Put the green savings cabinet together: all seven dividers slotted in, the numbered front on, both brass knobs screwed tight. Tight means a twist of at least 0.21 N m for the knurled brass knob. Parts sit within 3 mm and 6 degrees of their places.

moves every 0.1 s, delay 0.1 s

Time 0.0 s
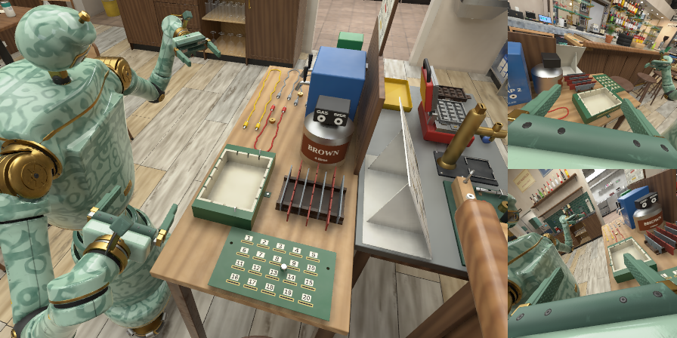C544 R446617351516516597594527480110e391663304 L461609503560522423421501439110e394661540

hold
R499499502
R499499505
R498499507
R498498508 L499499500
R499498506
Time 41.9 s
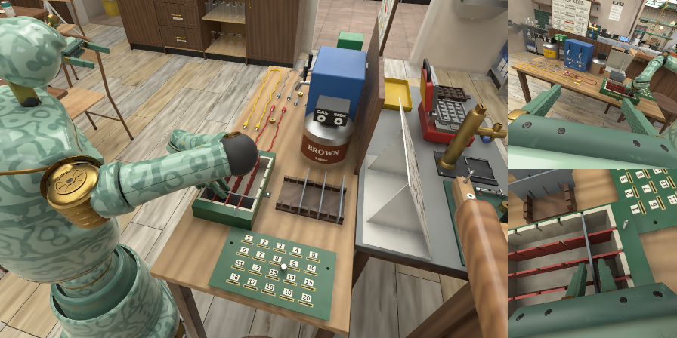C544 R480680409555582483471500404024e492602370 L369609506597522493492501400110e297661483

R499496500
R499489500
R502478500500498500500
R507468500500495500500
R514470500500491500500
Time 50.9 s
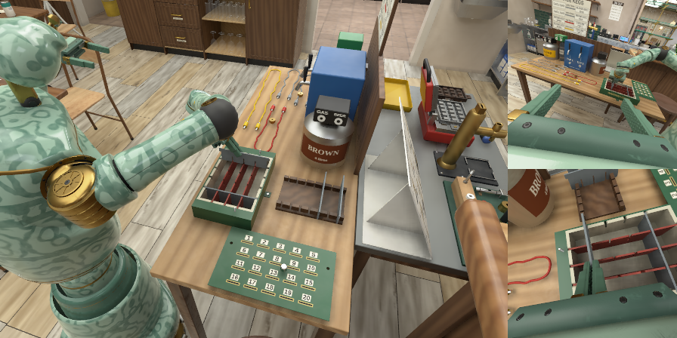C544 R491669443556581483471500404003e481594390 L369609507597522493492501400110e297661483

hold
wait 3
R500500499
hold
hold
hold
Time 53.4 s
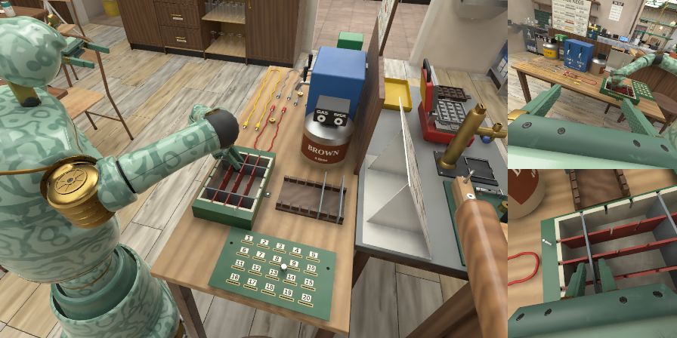C544 R491681443556581483471500404024e481602392 L369609507597522493492501400110e297661483

R500488499
R502478499500499500500
R507468496500496500500
R514470492500491500500
R522481488500486500500
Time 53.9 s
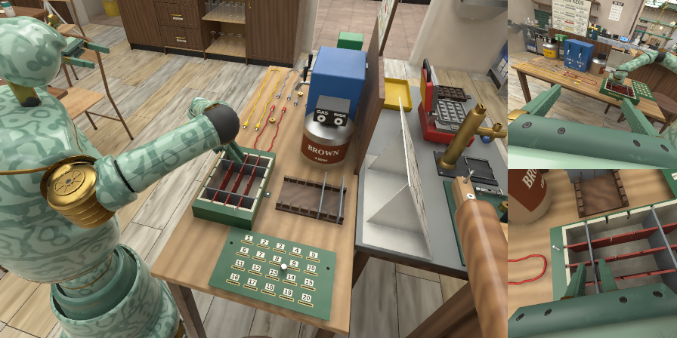C544 R492672443556581485474500403024e482596389 L369609507597522492492501400110e297661483

R527493486499483500500
R529497485499482500500
R528498485500482500500
R527498485500482500500
R527499485500482500500
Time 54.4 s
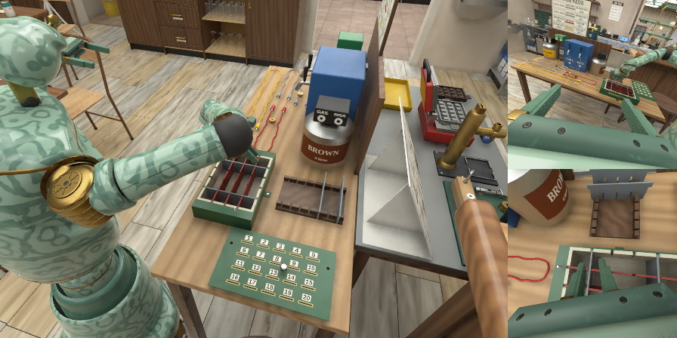C544 R506667435558581502505499400024e490591370 L369609507597522492492501400110e297661483

R527499485500482500500
R528499485500482500500e505502462
R527499485500482500500
R526498485501482500500
R526499485501483500500
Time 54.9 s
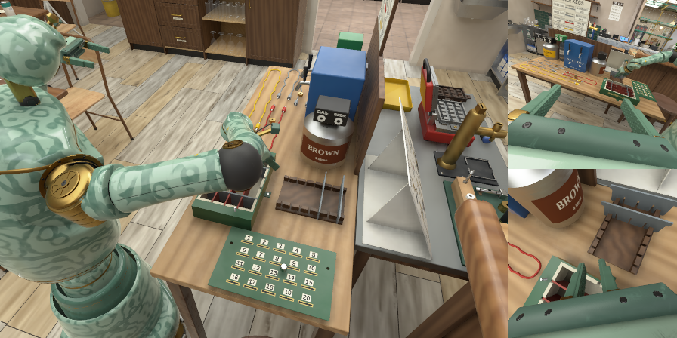C544 R521666427553582521539499408024e493593348 L369609506597522492492501400110e297660482

R526498486500483500500
R526498486500482500500
R526498485501482500500
R525499484500482500500e497512476
R525499484500482500500
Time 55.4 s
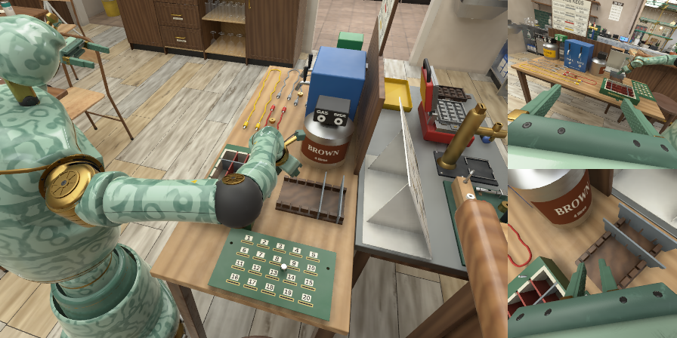C544 R535666419543582538567499426024e493598332 L369609507597522492492501400110e297661482

R525499485500482500500
R525498485500481500500
R524499484500481500500
R524500485501482499500
R523505486500483499500
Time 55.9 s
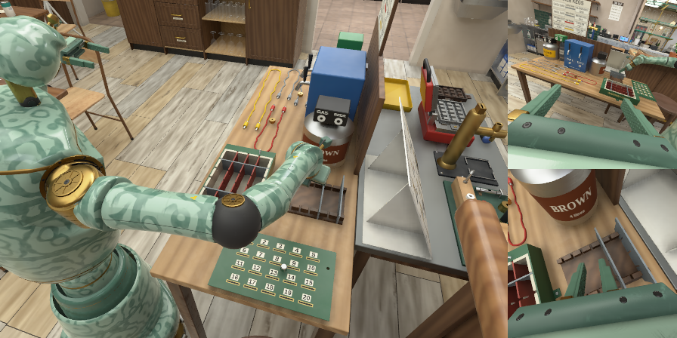C544 R549666410527583550588499453024e492603326 L369609506597522493492501400110e297661483

R518510489500486500500
R509514494
R502512498500498499500
hold
R500500500
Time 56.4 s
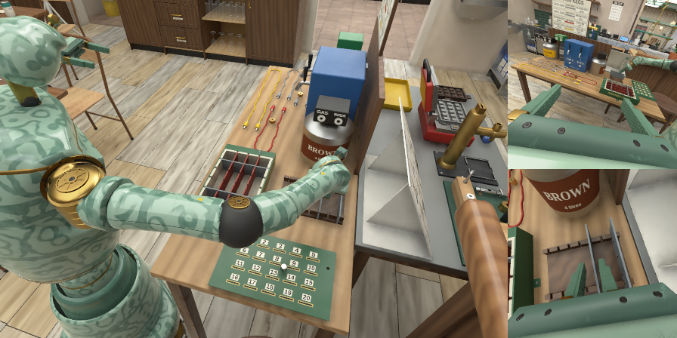C544 R557671405517583554596499471024e493609330 L369609506597522493492501400110e297661483

hold
hold
hold
R499504499
R500509499
R500514500
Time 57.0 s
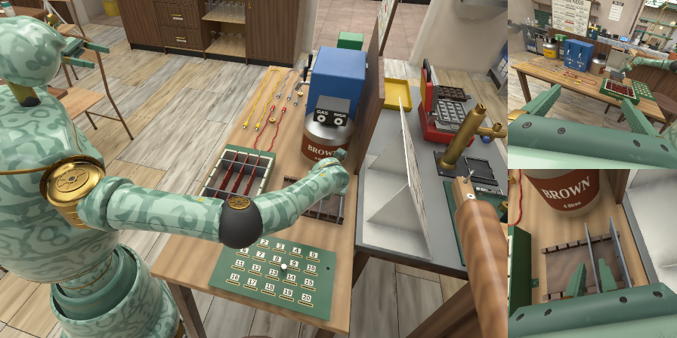C544 R557673405517582554596499471024e493609330 L369609506597522493492501400110e297661483

R500516500501500500500
R500515499
R500511499
hold
R499501500
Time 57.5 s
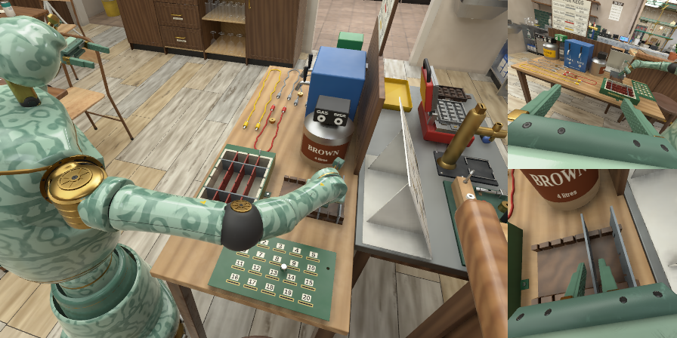C544 R557680405517582554596499471024e494613331 L369609506597522493492501400110e297661483

hold
hold
R500499500500500500476
hold
hold
hold
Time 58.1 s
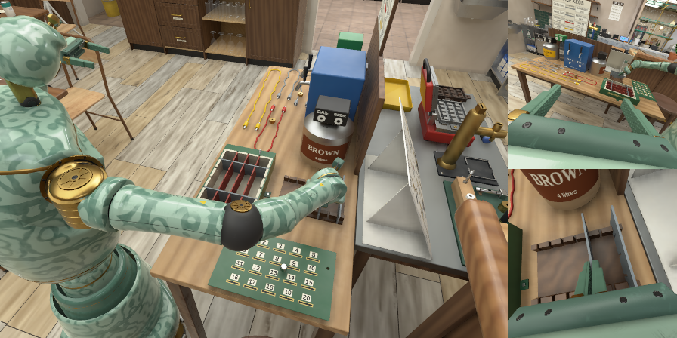C544 R557680405517582554596499471003e494613332 L369609506597522493492501400110e297661483

R500498499
R500491499
R500481500
R499467500
R497457500500501500500
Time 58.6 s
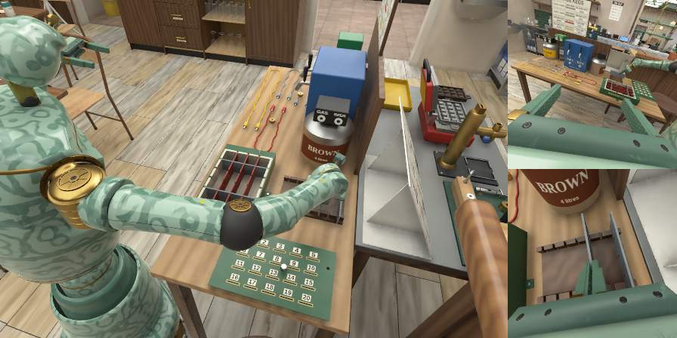C544 R557675405517582554596499471003e493611331 L369609506597522493492501400110e297661483

R489459501500506501500
R480468504500512501500e493479481
R474482505499516500500
R471494506499518500500
R471499507500519501500
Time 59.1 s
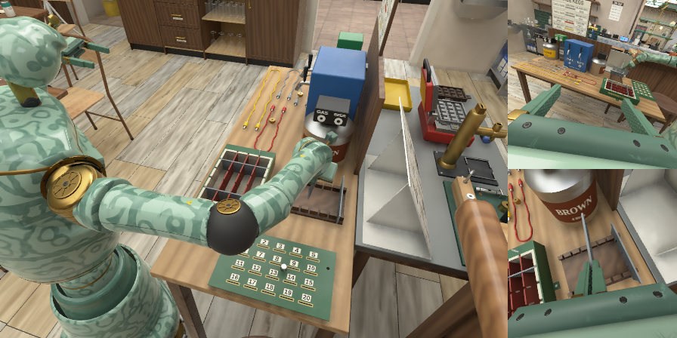C544 R548658407528582550588499453003e491601323 L369609506597522492492501400110e297661483

R470500506500520501500
R470500506500520500500
R470500506500519500500
R470500506501519500500
R471500506500519500500
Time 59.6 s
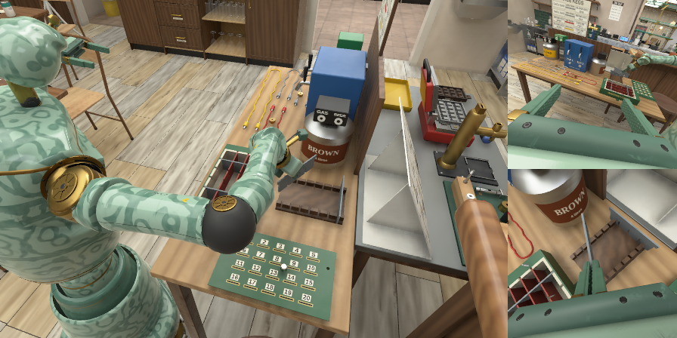C544 R531658411544582537566499424003e490598321 L369609506597522493492501400110e297661483

R470500506500519500500
R469500506500519500500
R469500505500519500500
R469500505500519501500e502485535
R469500505500519501500
